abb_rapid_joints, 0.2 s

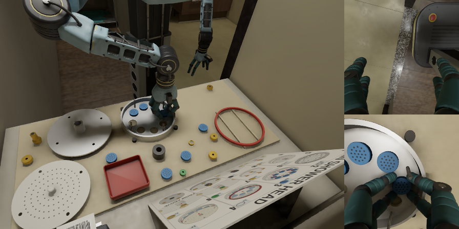R joints 47 60 -85 118 54 -72 -11, 341 -218 830, 0 0 -100, 28 96 0, 15, tips 19 -15 131, 19 16 131, -19 16 131, -19 -16 131. L joints -61 32 -14 98 5 -32 120, 0 310 640, 0 0 -100, 0 -100 0, 112, tips 19 66 131, 19 -66 131, -19 -66 131, -19 66 131. Torso joints 783. Base. Camera 743 -527 1358, -52 45 -73, 59 80 8
T_ROB_R: MoveAbsJ [46.5,60.0,-85.2,117.5,54.3,-71.6,-11.2], vmax, fine, tool0;
T_ROB_R: g_MoveTo 15.0;
T_ROB_R: Set_thumb [18.7,-15.4,131.0];
T_ROB_R: Set_index [18.6,15.8,130.9];
T_ROB_R: Set_middle [-18.6,16.5,131.1];
T_ROB_R: Set_ring [-18.6,-15.6,130.8];
T_ROB_L: MoveAbsJ [-60.6,32.3,-13.6,97.6,5.5,-32.4,120.0], vmax, fine, tool0;
T_ROB_L: g_MoveTo 111.7;
T_ROB_L: Set_thumb [18.6,66.1,131.0];
T_ROB_L: Set_index [18.6,-66.1,131.0];
T_ROB_L: Set_middle [-18.6,-66.1,131.0];
T_ROB_L: Set_ring [-18.6,66.1,131.0];
Set_torso [782.9];
Set_base [0.0,0.0,0.0];

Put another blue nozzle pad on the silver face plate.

T_ROB_R: MoveAbsJ [46.5,60.0,-85.3,117.6,54.3,-71.6,-11.1], vmax, fine, tool0;
T_ROB_R: g_MoveTo 23.6;
T_ROB_R: Set_thumb [18.7,-20.4,131.0];
T_ROB_R: Set_index [18.6,19.0,130.6];
T_ROB_R: Set_middle [-18.6,19.7,131.1];
T_ROB_R: Set_ring [-18.6,-19.2,130.5];
Set_base [-0.1,0.0,0.0];
